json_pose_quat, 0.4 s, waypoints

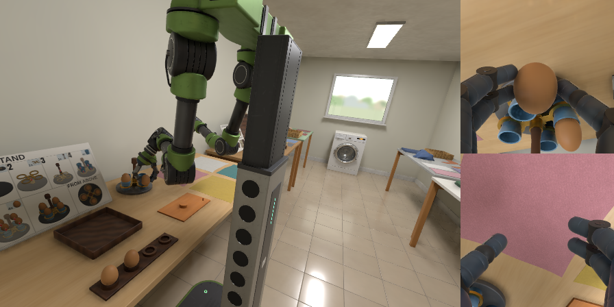R 555 -357 958, 0 0 -100, -86 -51 0, 61, tips 0 -39 145, 12 39 147, -12 38 146. L 470 28 924, 13 -5 -99, 39 92 0, 37, tips 0 27 145, 12 -27 146, -12 -27 146. Base. Camera -336 763 1381, 42 -87 -26, -88 -46 11
{"right": {"position": [0.555, -0.357, 0.958], "rotation": [0.002, -0.868, 0.496, 0.001], "gripper": 0.061, "thumb": [0.000, -0.039, 0.145], "index": [0.012, 0.039, 0.147], "middle": [-0.012, 0.038, 0.146]}, "left": {"position": [0.470, 0.028, 0.924], "rotation": [0.070, 0.199, 0.977, -0.014], "gripper": 0.037, "thumb": [0.000, 0.027, 0.145], "index": [0.012, -0.027, 0.146], "middle": [-0.012, -0.027, 0.146]}, "base": [0.000, 0.000, 0.000]}

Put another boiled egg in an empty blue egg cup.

{"right": {"thumb": [0.000, -0.040, 0.145], "middle": [-0.012, 0.039, 0.146]}, "left": {"position": [0.524, -0.009, 0.922], "rotation": [0.068, 0.187, 0.980, -0.012], "gripper": 0.022, "thumb": [0.000, 0.021, 0.144], "index": [0.012, -0.023, 0.145], "middle": [-0.012, -0.023, 0.145]}}
